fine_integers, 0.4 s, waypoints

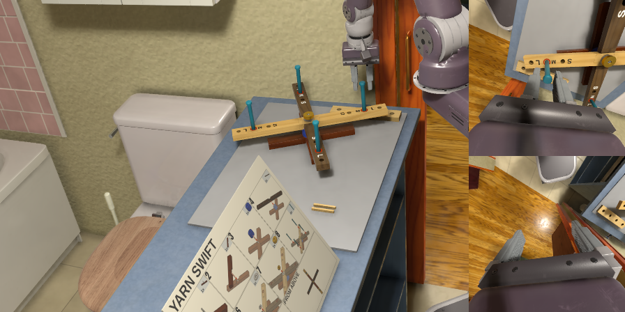R 319 -146 311, 0 0 -100, 0 100 0, 94. L 391 231 160, 0 -1 -100, 45 89 0, 28. Base. Camera -1062 898 1078, 81 -15 -57, -29 -94 -16
31889,-14551,31082,1,-31390,21,9400,39092,23069,15967,7343,30523,-72,2790,0,0,0

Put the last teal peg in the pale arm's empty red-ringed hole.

31863,-14590,31070,1,-31404,18,9400,39013,23014,16409,7362,30538,-39,3115,4,-4,-2
